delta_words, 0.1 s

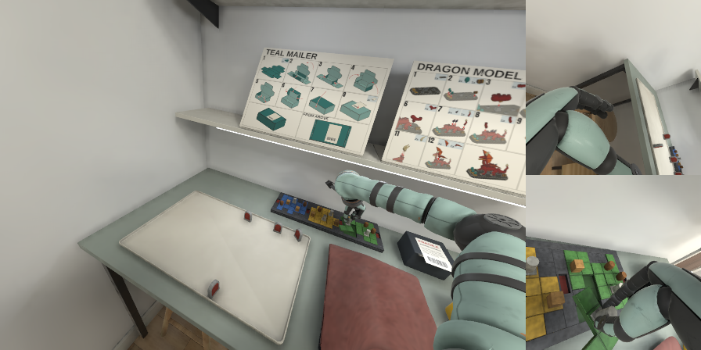R 386 436 499, -3 100 0, 97 3 25, 3, tips 13 27 104, 13 49 106, 5 37 56. L -278 409 -209, 60 -15 78, 65 -47 -59, 81, tips 13 10 103, 18 -89 104, 3 -90 105. Base. Head -33 18. Camera 524, 6 49 87, 99 -12 0

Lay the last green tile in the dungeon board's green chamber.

R right 35 down 22 away 13 tipnear 1 cw 14 close 3t501506498i501494498m500500501 L right 0 tipaway 0 B500500500
